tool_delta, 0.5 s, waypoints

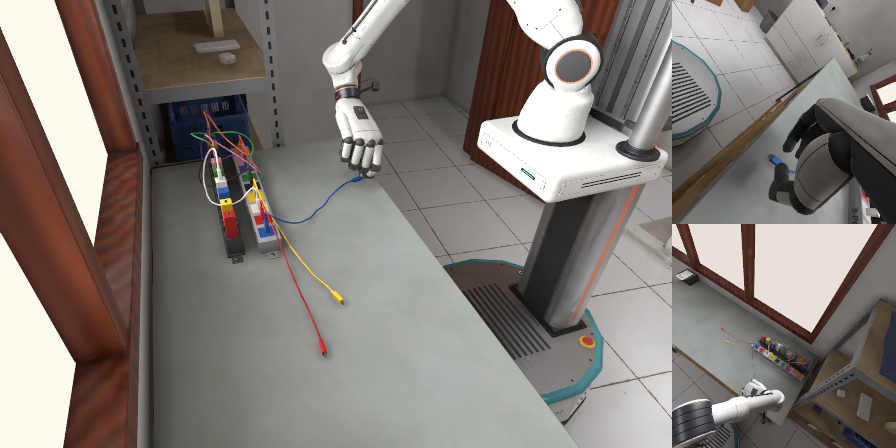R 55 630 1052, -18 98 -10, 51 0 -86, 9, tips 24 45 155, 25 89 157, 9 62 105, -14 57 94, -30 55 84. Base. Camera 651, 0 61 80, 100 0 0

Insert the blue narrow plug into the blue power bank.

R504502522501499502500t500500501i500499500m500500500r500500500l500500500 B500500500
